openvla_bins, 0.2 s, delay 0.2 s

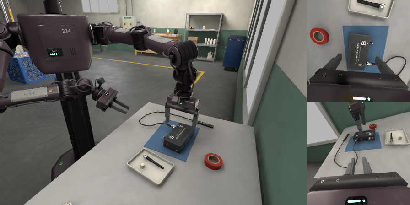R -129 31 743, 87 49 8, -27 60 -76, 22. L 108 89 657, -1 90 44, -85 -24 47, 104. Camera 457, 1 -90 -44

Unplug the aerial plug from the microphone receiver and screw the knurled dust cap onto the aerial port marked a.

128 128 128 128 128 128 51 129 132 130 128 130 129 241
